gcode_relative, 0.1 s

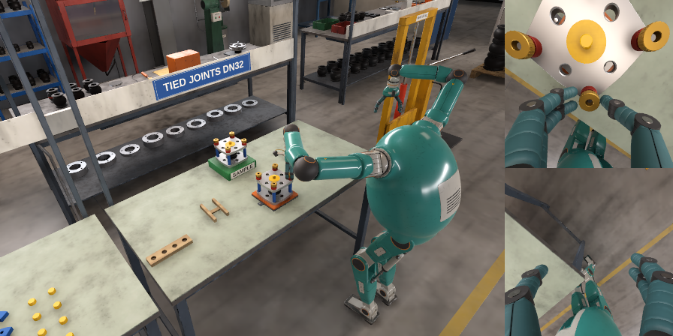R 366 -412 221, 0 0 -100, -66 -75 1, 121, tips 0 -70 145, 12 68 146, -12 68 147. L 378 372 140, 1 0 -100, 63 -78 1, 33, tips 0 25 145, 12 -25 147, -12 -25 147. Base. Camera -565 1326 1111, 65 -50 -57, -63 -77 -5

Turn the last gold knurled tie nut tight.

T1 G91 G1 X0.0 Y0.0 Z0.0 A0.0 B0.0 C0.0 S120.4
T2 G91 G1 X0.0 Y0.0 Z0.0 A-0.1 B0.2 C12.4 S33.0
